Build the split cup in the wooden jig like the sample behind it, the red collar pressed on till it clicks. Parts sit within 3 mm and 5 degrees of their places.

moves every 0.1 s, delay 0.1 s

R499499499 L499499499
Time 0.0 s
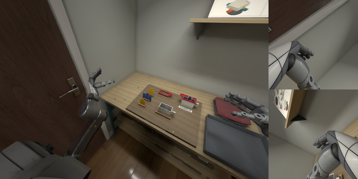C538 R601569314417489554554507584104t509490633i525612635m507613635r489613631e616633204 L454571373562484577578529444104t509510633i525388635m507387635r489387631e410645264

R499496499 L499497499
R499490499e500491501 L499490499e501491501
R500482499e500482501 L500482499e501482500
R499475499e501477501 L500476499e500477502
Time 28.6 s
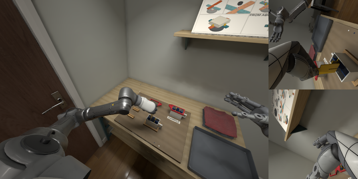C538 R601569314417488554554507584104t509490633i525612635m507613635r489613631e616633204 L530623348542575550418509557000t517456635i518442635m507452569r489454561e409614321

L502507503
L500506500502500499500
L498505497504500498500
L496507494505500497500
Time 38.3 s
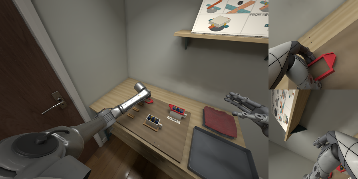C538 R600568313417488554554507584104t509490633i525612635m507613635r489613631e615633203 L527660412500600500445500417061t512487634i525410636m507411635r489457572e454620326

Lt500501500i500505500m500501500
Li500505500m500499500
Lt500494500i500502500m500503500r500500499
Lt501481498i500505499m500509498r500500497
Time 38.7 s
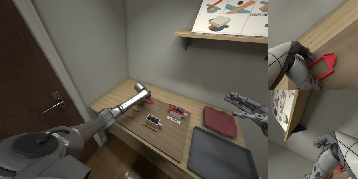C538 R600568313417488554554507584104t509490633i525612635m507613635r489613631e615633203 L527660412500600500445500417058t512487634i525414636m507413635r489457572e454620326

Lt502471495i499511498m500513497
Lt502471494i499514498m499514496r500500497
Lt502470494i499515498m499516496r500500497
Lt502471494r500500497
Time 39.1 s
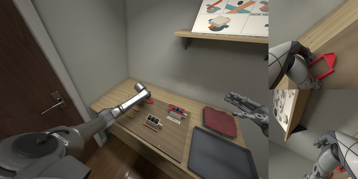C538 R600568313417488554554507584104t509490633i525612635m507613635r489613631e615633203 L527660412500600500445500417053t513484634i526414635m507414635r489457568e454620326

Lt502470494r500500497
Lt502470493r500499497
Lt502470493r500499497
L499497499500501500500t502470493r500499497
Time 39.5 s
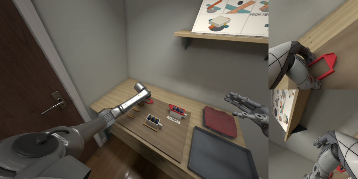C538 R600568313417488554554507584104t509490633i525612635m507613635r489613631e615633203 L527660412500600500445500417053t513484634i526415635m507415635r489456564e454620326

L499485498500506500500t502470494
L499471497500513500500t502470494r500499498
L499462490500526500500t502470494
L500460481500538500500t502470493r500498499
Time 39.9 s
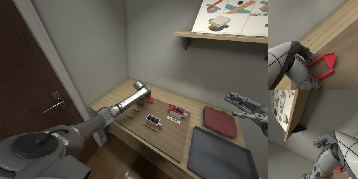C538 R600569313417488554554507584104t509490633i525612635m507613635r489613631e615633203 L527654411500600500437500422053t513484634i526415635m507415635r489455561e452618328

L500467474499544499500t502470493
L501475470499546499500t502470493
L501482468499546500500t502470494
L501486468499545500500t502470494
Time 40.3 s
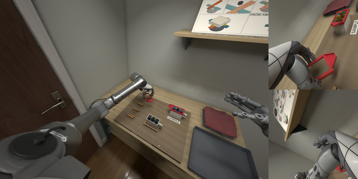C538 R600568313417488554554507584104t509490633i525612635m507613635r489613631e616633203 L528641401500600501404500472053t513484634i526415635m507415635r489453560e444609335

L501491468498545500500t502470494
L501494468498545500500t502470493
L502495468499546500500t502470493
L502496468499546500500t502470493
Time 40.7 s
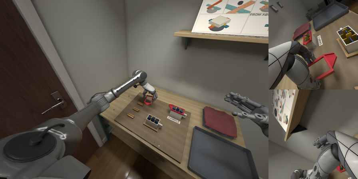C538 R600568313417488554554507584104t509490633i525612635m507613635r489613631e615633203 L529637388500600501407500538053t513484634i526415635m507415635r489453560e446601340

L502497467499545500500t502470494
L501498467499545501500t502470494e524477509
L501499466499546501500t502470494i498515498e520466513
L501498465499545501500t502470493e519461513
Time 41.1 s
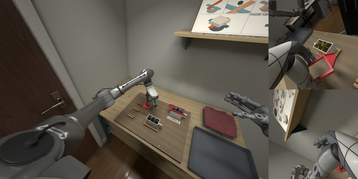C538 R600569313417488554554507584104t509490633i525612635m507613635r489613631e615633203 L531636374501600501452499588053t513484634i526415635m507415635r489453560e454594344

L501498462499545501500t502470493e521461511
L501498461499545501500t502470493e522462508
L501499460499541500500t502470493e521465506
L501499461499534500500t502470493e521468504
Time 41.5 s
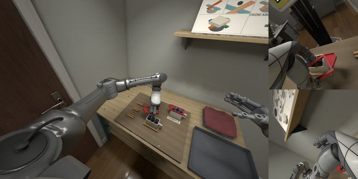C538 R600569313417488554554507584104t509490633i525612635m507613635r489613631e615633203 L532636358500600501518499598053t513484634i525415636m507415635r489453560e461578349

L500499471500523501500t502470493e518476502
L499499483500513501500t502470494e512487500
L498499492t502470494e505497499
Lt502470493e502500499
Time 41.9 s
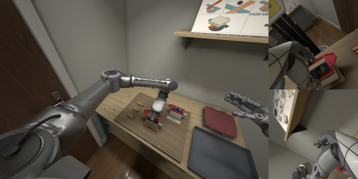C538 R600568314417488554554507584104t509490633i525612635m507613635r489613631e615633203 L533636346500600501552499586053t513484634i525415636m507415635r489453560e467567350

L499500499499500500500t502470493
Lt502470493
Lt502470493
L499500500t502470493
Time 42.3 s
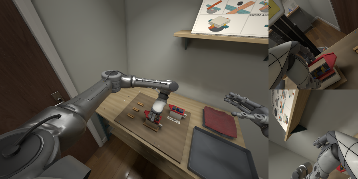C538 R600569313417488554554507584104t509490633i525612635m507613635r489613631e615633203 L533636346500600500553500585053t513484634i525415636m507415635r489453560e467568350

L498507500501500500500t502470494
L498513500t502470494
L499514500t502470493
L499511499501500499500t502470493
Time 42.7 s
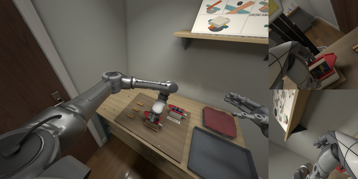C538 R600569313417488554554507584104t509490633i525612635m507613635r489613631e615633203 L533639346500600501553500585053t513484634i525415636m507415635r489453560e468569350

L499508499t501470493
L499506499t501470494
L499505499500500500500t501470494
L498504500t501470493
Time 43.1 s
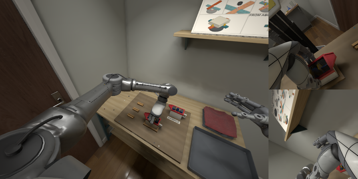C538 R600569313417488554554507584104t509490633i525612635m507613635r489613631e615633203 L533644346500600501553499585053t513484634i525415636m507415635r489453560e468572349

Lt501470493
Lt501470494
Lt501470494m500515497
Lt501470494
